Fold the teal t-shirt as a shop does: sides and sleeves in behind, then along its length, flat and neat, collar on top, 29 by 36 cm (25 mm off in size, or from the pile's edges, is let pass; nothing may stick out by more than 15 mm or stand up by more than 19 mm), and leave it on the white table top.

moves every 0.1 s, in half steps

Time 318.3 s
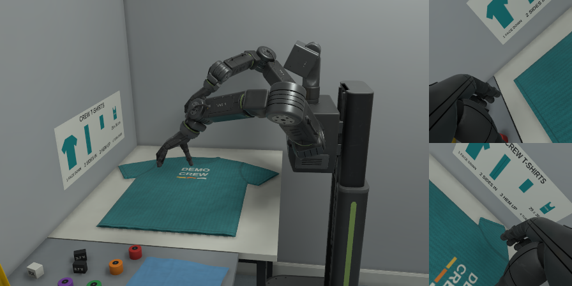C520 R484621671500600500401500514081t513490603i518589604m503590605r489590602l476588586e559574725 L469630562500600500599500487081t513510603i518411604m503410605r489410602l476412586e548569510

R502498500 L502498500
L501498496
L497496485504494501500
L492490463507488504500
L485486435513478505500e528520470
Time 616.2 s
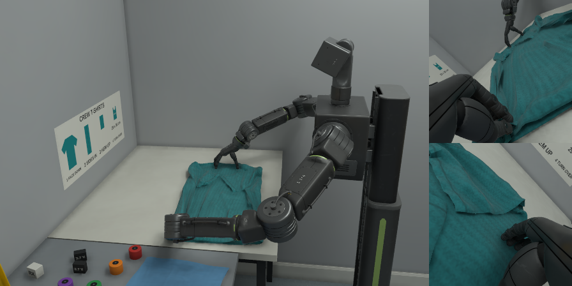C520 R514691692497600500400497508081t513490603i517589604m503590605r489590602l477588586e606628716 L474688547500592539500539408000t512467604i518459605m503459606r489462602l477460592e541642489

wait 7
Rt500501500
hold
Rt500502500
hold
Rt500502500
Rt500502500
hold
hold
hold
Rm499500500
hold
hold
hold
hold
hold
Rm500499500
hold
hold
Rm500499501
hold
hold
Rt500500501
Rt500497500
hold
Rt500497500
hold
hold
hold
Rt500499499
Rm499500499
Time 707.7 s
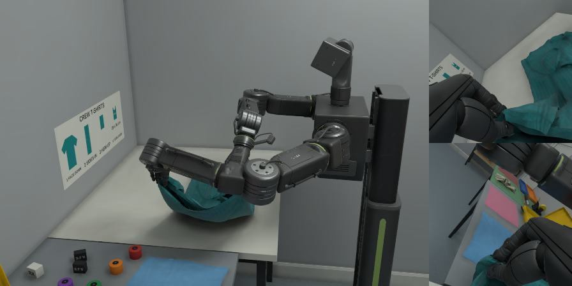C520 R519639536496599490458489410000t512532605i518541605m504540606r489538602l477539592e541600637 L461639547498597525506525403000t512469605i518456606m501457606r489461602l477460592e530615492

R518462570498502501500e507468572 L518460570498498500500
R521460577496502501500e508484578 L519458576498498500500
R520462581e509496580 L520460581498496500500
R519466583496502501500e511504581 L520464581
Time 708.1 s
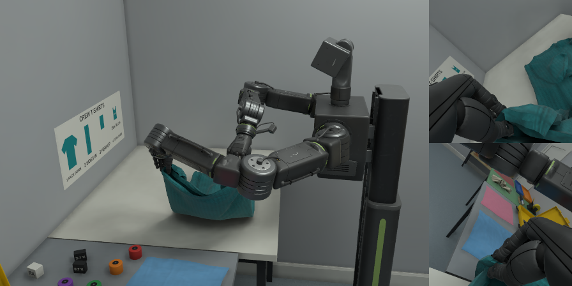C520 R521633548494599488457487411000t512532605i518541605m504540606r489538602l477539592e541596650 L463633559499597523507523403000t512469605i518456606m501457606r489461602l477460592e527612494

R519468583e515502582 L521468583498498501500
R521474583498500501500e521500585 L521472583496498501500
R521476585498500501500 L521476585
R522480588498500501500 L522478588494500501500
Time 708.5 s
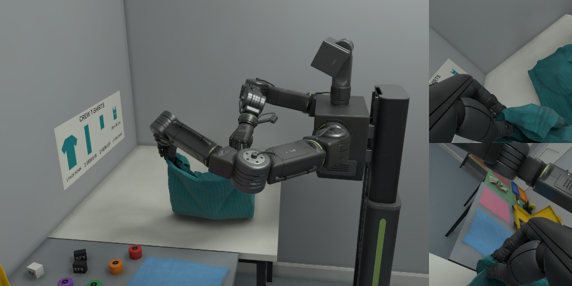C520 R524628562493599486457485411000t512532605i518541605m504540606r489538602l477539592e544596663 L466628572498598521508521403000t512469605i518456606m501457606r489461602l477460592e524610499

R522480590498500501500 L522478590494500501500
R522482590498500501500 L522480590494500501500
R521482591498500501500 L521480591494500499500
R522484590498500501500 L522484590494500499500e478478556
